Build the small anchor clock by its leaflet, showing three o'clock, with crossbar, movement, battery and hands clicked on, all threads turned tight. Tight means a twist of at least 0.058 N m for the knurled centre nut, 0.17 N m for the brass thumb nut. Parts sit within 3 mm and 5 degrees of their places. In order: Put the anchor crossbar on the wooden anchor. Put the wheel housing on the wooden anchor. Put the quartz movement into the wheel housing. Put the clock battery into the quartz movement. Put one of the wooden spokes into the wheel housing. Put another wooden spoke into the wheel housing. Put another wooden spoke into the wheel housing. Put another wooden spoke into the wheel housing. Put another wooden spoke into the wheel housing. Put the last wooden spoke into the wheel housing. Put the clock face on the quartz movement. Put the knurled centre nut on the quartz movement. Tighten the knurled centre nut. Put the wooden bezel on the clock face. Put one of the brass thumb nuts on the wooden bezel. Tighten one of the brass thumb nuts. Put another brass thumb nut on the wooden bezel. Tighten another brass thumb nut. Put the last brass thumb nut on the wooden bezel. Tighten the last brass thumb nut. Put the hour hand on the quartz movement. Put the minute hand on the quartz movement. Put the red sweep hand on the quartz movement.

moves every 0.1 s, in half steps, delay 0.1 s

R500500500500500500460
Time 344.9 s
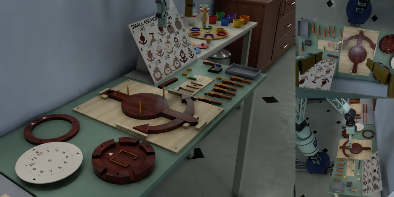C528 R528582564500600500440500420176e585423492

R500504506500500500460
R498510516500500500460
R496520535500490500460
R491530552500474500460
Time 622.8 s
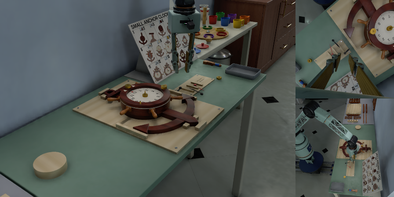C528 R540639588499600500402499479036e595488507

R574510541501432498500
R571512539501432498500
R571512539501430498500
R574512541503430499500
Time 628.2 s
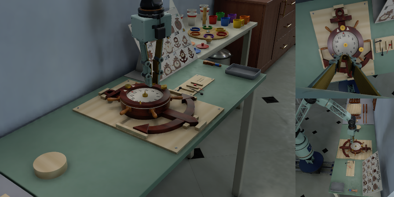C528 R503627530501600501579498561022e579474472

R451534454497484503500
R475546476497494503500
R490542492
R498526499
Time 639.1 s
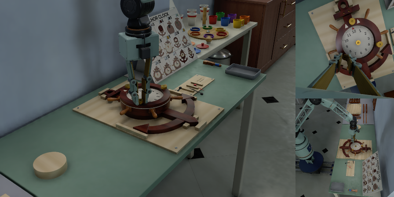C528 R493641521500600500591500541022e569481470

R502500501500504500500
R502500501500530500490
R502502501500562500500
R502502501500576500500
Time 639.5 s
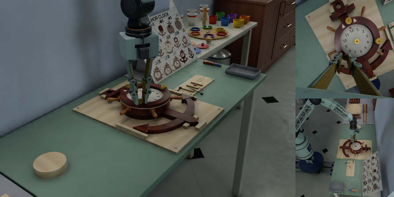C528 R493641521500600500597500526022e569481470

R502502501500580500500
R502502501500580500500
R502502501501580498500
R502502501501580498500
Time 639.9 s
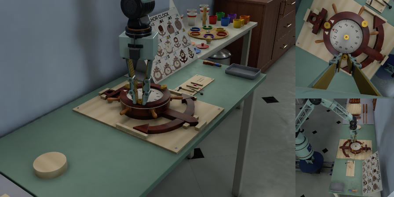C528 R493641521500600500594500467022e569481470

R502502501500580500500
R502502501500580500500
R504502501500580500500
R504502501500580500500
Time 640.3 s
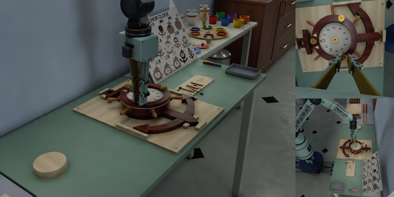C528 R493641521500600500559500419022e569481470

R504502500500580500500
R503502499501580498500
R503502499498580499500
R504502500498580499500
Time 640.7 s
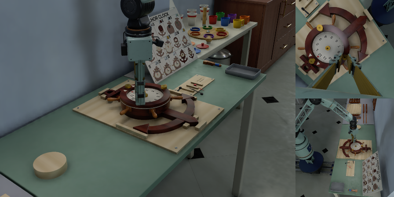C528 R493641521500600501503501400022e569481470

R504502500500580500500
R503502499499580497500
R503502499498580499500
R503502499498580499500
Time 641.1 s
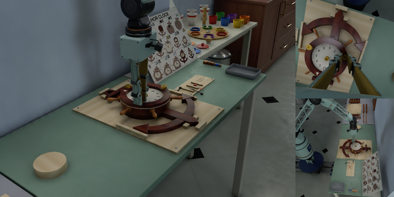C528 R493641521500600500445500416022e569481470

R503502499500580500500
R503502499498580499500
R503502499498580499500
R503502499498580499500
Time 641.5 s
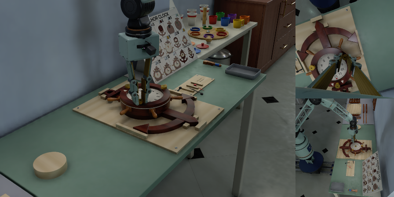C528 R493641521500600500408500462022e569481470

R503500499500580500500
R503500499500580500500
R503500499500582500500
R501500498500580500500
